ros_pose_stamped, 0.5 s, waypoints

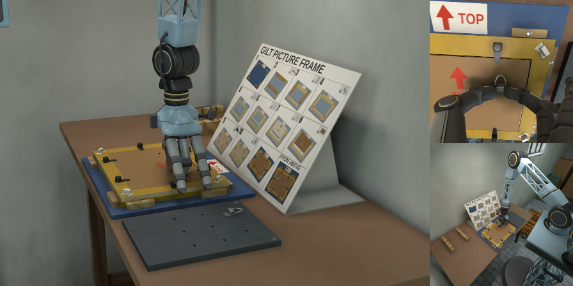R 528 -97 32, 0 1 -100, -9 -100 -1, 11, tips 0 -20 158, 30 124 157, 0 14 160, -30 123 158. Base. Camera 26 -1308 538, 42 85 -31, 90 -45 0
pose: {position: {x: 0.5283, y: -0.0974, z: 0.0322}, orientation: {x: -0.999, y: 0.043, z: 0.000, w: 0.007}}
gripper: {position: 0.0111}
thumb: {thumb_x: 0.0000, thumb_y: -0.0202, thumb_z: 0.1578}
index: {index_x: 0.0303, index_y: 0.1243, index_z: 0.1570}
middle: {middle_x: 0.0000, middle_y: 0.0142, middle_z: 0.1599}
ring: {ring_x: -0.0303, ring_y: 0.1227, ring_z: 0.1584}
base: {forward: 0.0000, left: 0.0000, turn_left: 0.000}

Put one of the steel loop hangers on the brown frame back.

pose: {position: {x: 0.5280, y: -0.0982, z: 0.0335}, orientation: {x: -0.999, y: 0.043, z: 0.000, w: 0.007}}
gripper: {position: 0.0223}
thumb: {thumb_x: 0.0000, thumb_y: -0.0274, thumb_z: 0.1584}
index: {index_x: 0.0303, index_y: 0.1213, index_z: 0.1599}
middle: {middle_x: 0.0000, middle_y: 0.0210, middle_z: 0.1601}
ring: {ring_x: -0.0303, ring_y: 0.1215, ring_z: 0.1595}
